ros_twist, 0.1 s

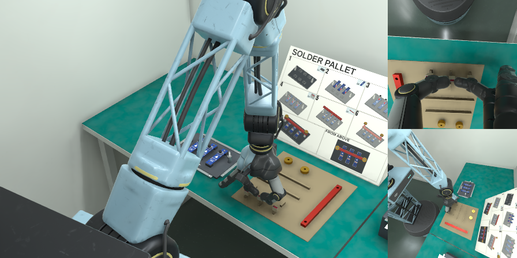R 584 -18 29, -1 0 -100, 22 98 0, 7, tips 0 -17 158, 30 111 168, 0 13 160, -30 108 169. Camera -319 -404 1022, 67 43 -61, 50 -86 -6

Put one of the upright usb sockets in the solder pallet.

twist: {linear: {x: 0.089, y: 0.204, z: 0.152}, angular: {x: 0.00, y: 0.00, z: 0.00}}
gripper: {position: 0.000}
thumb: {thumb_x: 0.000, thumb_y: 0.000, thumb_z: 0.000}
index: {index_x: 0.000, index_y: 0.000, index_z: 0.000}
middle: {middle_x: 0.000, middle_y: 0.000, middle_z: 0.000}
ring: {ring_x: 0.000, ring_y: 0.000, ring_z: 0.000}
